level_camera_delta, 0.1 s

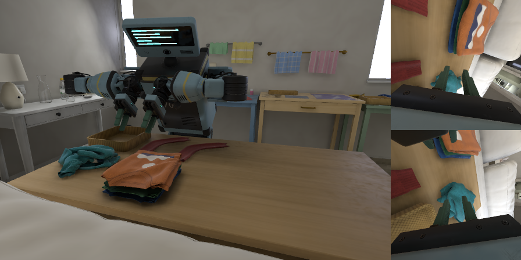R -308 224 872, -12 70 -70, -22 -71 -67, 29. L -191 224 830, -27 71 -66, -22 -71 -67, 31. Base. Camera 354, 0 27 96, 100 0 0

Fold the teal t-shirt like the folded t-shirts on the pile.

R497497498500502498503 L498500501501500499500 B500500500
